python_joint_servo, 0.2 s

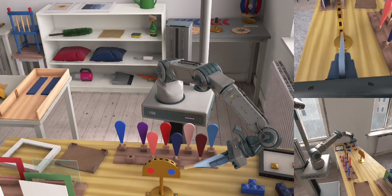R joints -39 65 13 49 -55 105 -48, 593 305 186, 16 -82 -55, -98 -20 0, 7. Torso joints 534. Base. Camera 1543 387 1025, -81 -28 -51, -31 95 -4
arm.servo_j([-0.686, 1.135, 0.228, 0.857, -0.967, 1.839, -0.841])
arm.gripper.move(0.007)
torso.move(0.534)
base.move(0.000, 0.000, 0.000)

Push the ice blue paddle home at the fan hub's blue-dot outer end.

arm.servo_j([-0.687, 1.159, 0.216, 0.827, -0.982, 1.844, -0.863])
arm.gripper.move(0.000)
